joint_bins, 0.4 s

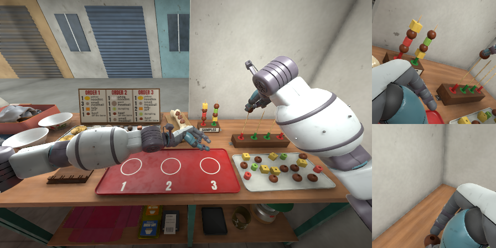R joints 91 34 -38 112 23 -112 103, 825 -202 242, 44 26 -86, 51 -86 0, 7, tips 22 39 153, 23 78 155, 9 56 78. L joints 94 56 -78 120 49 -22 100, 680 -5 107, -7 -89 -44, -100 6 3, 16, tips 21 -32 153, 23 -83 155, 8 -54 92. Torso joints 380. Base. Head 10 34. Camera 240 15 509, 82 14 -56, 17 -98 0

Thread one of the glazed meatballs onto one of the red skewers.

122 131 124 129 126 135 132 0 128 128 128 128 128 128 128 128 128 128 128 128 128 128 128 128 34 128 128 128 128 128 128 128 128 128 127 128 128 128 128 128
